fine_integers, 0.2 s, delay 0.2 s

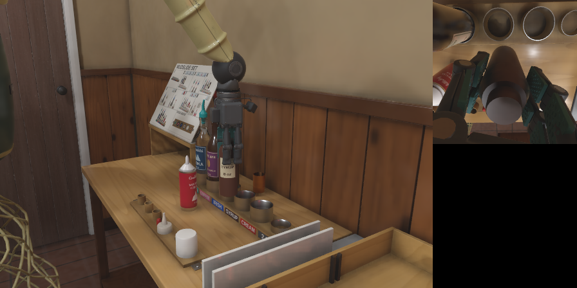R 747 -430 201, 0 0 -100, -17 -98 0, 50. Camera 364 -1266 481, 37 89 -26, 92 -39 -1
74699,-43042,20052,31260,-2749,6,5022

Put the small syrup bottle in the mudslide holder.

78115,-42298,20433,28766,-12638,92,4064
